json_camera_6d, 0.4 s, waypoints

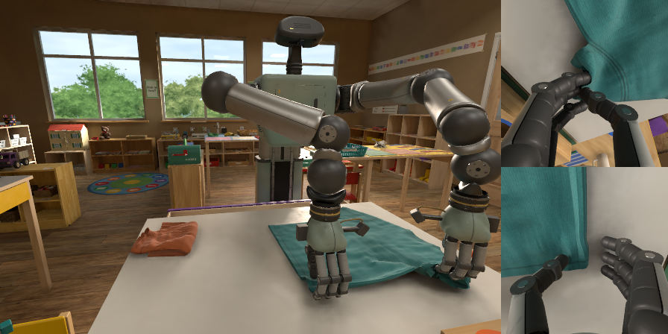R 151 245 524, 0 98 18, 18 18 -97, 45, tips 0 -32 145, 23 31 147, 0 31 147, -23 31 146. L 442 222 534, 2 97 26, 37 -24 90, 0, tips 0 2 141, 23 -2 144, 0 -14 148, -23 -1 143. Base. Camera 1167, 0 -97 -23
{"right": {"position": [0.151, 0.245, 0.524], "rotation": [0.983, -0.032, 0.179, 0.182, 0.178, -0.967], "gripper": 0.045, "thumb": [0.000, -0.032, 0.145], "index": [0.023, 0.031, 0.147], "middle": [0.000, 0.031, 0.147], "ring": [-0.023, 0.031, 0.146]}, "left": {"position": [0.442, 0.222, 0.534], "rotation": [-0.929, -0.080, 0.360, 0.369, -0.244, 0.897], "gripper": 0.000, "thumb": [0.000, 0.002, 0.141], "index": [0.023, -0.002, 0.144], "middle": [0.000, -0.014, 0.148], "ring": [-0.023, -0.001, 0.143]}, "base": [0.000, 0.000, 0.000]}

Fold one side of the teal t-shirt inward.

{"right": {"position": [0.151, 0.250, 0.526], "rotation": [0.983, -0.032, 0.179, 0.182, 0.178, -0.967], "gripper": 0.050, "thumb": [0.000, -0.035, 0.145], "index": [0.023, 0.033, 0.146], "middle": [0.000, 0.033, 0.147], "ring": [-0.023, 0.033, 0.146]}, "left": {"position": [0.442, 0.222, 0.534], "rotation": [-0.929, -0.080, 0.361, 0.369, -0.244, 0.897], "gripper": 0.000, "thumb": [0.000, -0.005, 0.137], "index": [0.023, -0.001, 0.143], "middle": [0.000, -0.001, 0.143], "ring": [-0.023, -0.001, 0.143]}, "base": [0.000, 0.000, 0.000]}
